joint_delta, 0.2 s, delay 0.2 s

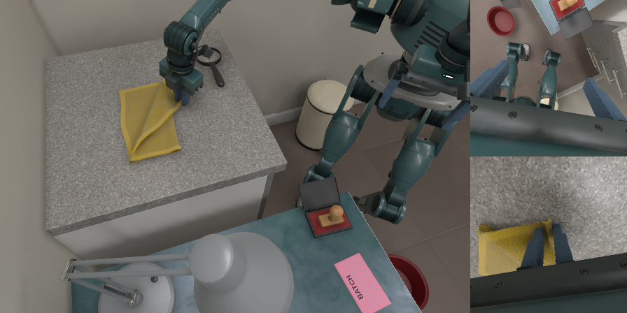R joints 56 88 -65 85 -97 81 6, 369 -601 884, -1 -12 -99, 14 98 -12, 15. L joints 112 5 -85 95 -67 95 -88, 347 -59 1089, 0 0 -100, 0 -100 0, 110. Torso joints 370. Camera 865 -211 1516, -51 -22 -83, -44 90 3

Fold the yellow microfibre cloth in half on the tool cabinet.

R498501498496487496497491 L500499500498500501500500
